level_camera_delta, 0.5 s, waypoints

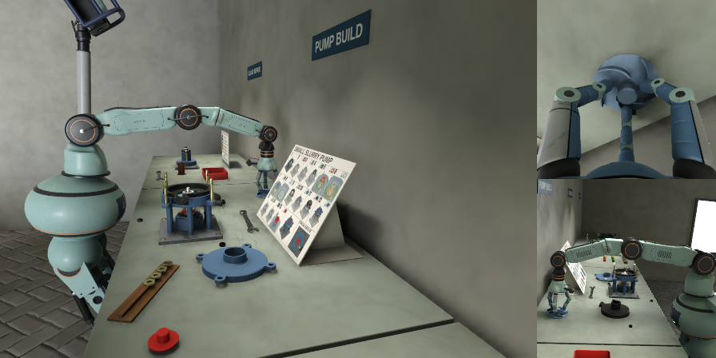R -3 377 1488, 0 100 1, 77 -1 64, 46, tips 0 -31 146, 26 15 147, -27 16 147. Base. Camera 1258, 0 22 98, 100 -1 0

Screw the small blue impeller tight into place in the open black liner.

R500500500500500500476t500512500i490494500m511494500
